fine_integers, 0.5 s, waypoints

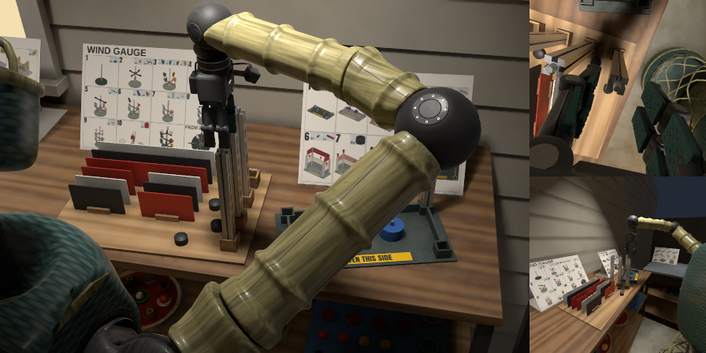R 597 -18 329, 0 0 -100, -96 -28 0, 47. Base. Camera -322 -611 1040, 70 38 -61, 45 -89 -3
59677,-1777,32868,25089,-18887,-6,4663,0,0,0

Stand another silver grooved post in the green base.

59695,-1785,25911,25091,-18888,-1,4663,7,0,-1
